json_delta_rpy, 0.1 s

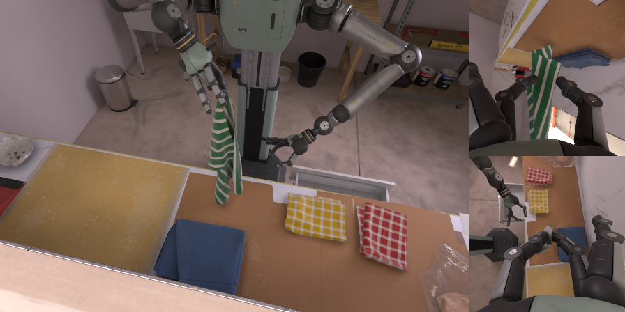R 594 -21 1434, 14 62 -77, 98 0 19, 0, tips 0 -5 144, 23 78 145, 0 7 149, -23 87 141. L 489 163 1021, 48 -69 -53, 82 57 0, 30, tips 0 25 145, 23 -103 129, 0 -23 147, -23 -102 129. Base. Camera 1223 149 1979, -59 -13 -79, -22 98 1

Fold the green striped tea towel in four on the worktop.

{"right": {"position": {"x": -1.7, "y": -0.5, "z": 0.4}, "rotation": {"roll": 0.0, "pitch": 0.0, "yaw": 2.6}}, "left": {"position": {"x": 2.4, "y": 0.4, "z": -0.2}, "rotation": {"roll": 0.0, "pitch": 0.0, "yaw": -1.8}}}
